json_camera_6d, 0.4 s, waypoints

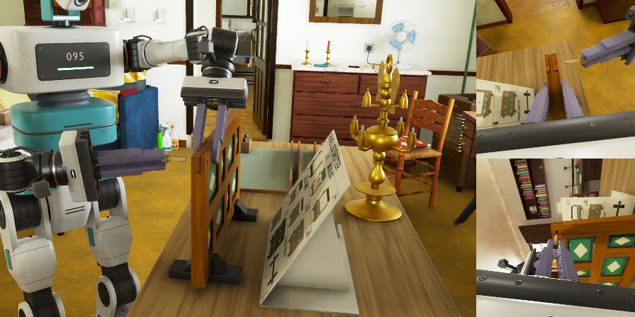R -147 2 932, 99 -9 12, 1 85 52, 11. L -63 -4 977, -11 93 -35, -99 -6 14, 25. Base. Camera 546, 3 -96 -29
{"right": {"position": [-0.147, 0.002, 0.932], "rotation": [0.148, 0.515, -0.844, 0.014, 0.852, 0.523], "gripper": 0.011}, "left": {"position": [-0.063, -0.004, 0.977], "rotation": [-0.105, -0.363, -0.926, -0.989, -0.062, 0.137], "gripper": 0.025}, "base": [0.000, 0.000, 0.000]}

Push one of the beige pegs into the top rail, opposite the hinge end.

{"right": {"position": [-0.128, 0.005, 0.930], "rotation": [0.163, 0.514, -0.842, 0.012, 0.853, 0.522], "gripper": 0.000}, "left": {"position": [-0.066, 0.012, 0.985], "rotation": [-0.103, -0.354, -0.930, -0.989, -0.067, 0.135], "gripper": 0.000}, "base": [0.000, 0.000, 0.000]}
